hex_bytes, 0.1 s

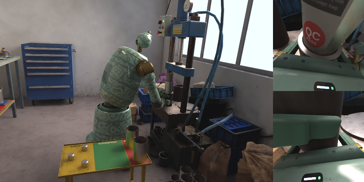R 374 649 1900, 50 22 84, 86 -1 -51, 107. L 377 576 1890, 90 32 -31, -33 0 -95, 106. Base. Camera 1141, 1 28 96, 100 -5 0

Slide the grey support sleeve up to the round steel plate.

83082282A8008008001F08347DF81F80080080020A800800800
